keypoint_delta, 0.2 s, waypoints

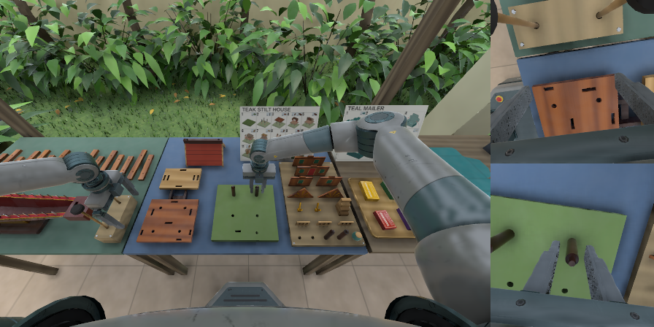R 56 715 437, 0 100 0, 100 0 -1, 38. L -459 650 312, 0 100 0, 0 0 100, 128. Base. Head 0 50. Camera 1549, 0 77 64, 100 0 0

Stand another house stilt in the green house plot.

R501465500500499499500499499 L500500500 B500500500
